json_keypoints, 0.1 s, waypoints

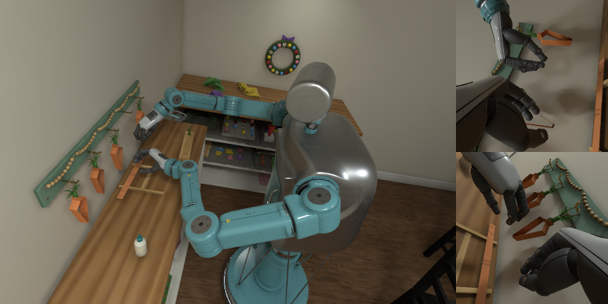R 697 -165 163, 34 -1 -94, 52 83 18, 0, tips 15 37 124, 21 52 126, 4 52 126. L 665 -36 131, 78 6 -62, -52 62 -59, 26, tips 15 -26 124, 21 -68 126, 4 -67 125. Base. Camera 361 673 825, -3 -79 -62, -99 -8 14
{"right": {"points": [656.6, -164.6, 275.5, 691.9, -173.7, 160.8, 702.3, -157.0, 164.4], "thumb": [15.0, 37.0, 124.2], "index": [21.4, 51.8, 126.1], "middle": [3.9, 51.9, 125.5]}, "left": {"points": [570.8, -43.7, 205.5, 652.9, -21.9, 117.7, 676.7, -50.5, 144.9], "thumb": [15.0, -26.4, 124.1], "index": [21.4, -67.5, 125.5], "middle": [4.1, -67.4, 125.1]}, "base": [0.0, 0.0, 0.000]}

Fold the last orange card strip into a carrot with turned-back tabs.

{"right": {"points": [662.6, -191.0, 229.6, 697.2, -200.2, 114.6, 707.5, -183.4, 118.1], "thumb": [15.0, 41.0, 124.2], "index": [21.3, 50.4, 125.7], "middle": [3.9, 49.9, 125.4]}, "left": {"points": [557.1, -47.0, 192.0, 638.8, -25.7, 103.6, 665.5, -46.0, 135.5], "thumb": [15.1, -26.2, 124.1], "index": [21.4, -67.6, 125.5], "middle": [4.2, -67.5, 125.1]}, "base": [0.0, -0.2, 0.000]}
